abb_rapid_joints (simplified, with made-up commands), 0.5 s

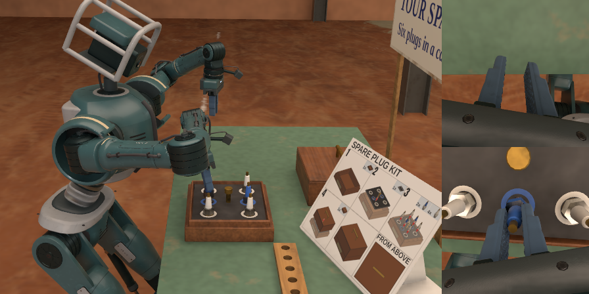R joints 101 18 -91 126 88 -82 80, 313 12 109, 18 12 -98, 48 -87 -2, 15. L joints 92 101 -57 132 114 -115 37, 234 391 210, 0 0 -100, 1 -100 0, 22. Torso joints 300. Base. Camera 698 -1513 841, -21 91 -36, 97 23 1
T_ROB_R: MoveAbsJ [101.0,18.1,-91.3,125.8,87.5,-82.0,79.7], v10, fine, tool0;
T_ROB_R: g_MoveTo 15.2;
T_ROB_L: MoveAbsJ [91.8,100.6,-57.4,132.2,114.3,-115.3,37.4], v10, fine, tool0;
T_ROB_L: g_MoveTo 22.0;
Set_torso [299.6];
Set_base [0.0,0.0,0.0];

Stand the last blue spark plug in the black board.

T_ROB_R: MoveAbsJ [98.5,18.0,-94.0,126.0,83.5,-80.5,80.2], v40, fine, tool0;
T_ROB_R: g_MoveTo 0.3;
T_ROB_L: MoveAbsJ [91.8,100.5,-57.4,132.1,114.3,-115.3,37.4], v10, fine, tool0;
Set_base [0.0,0.1,0.0];
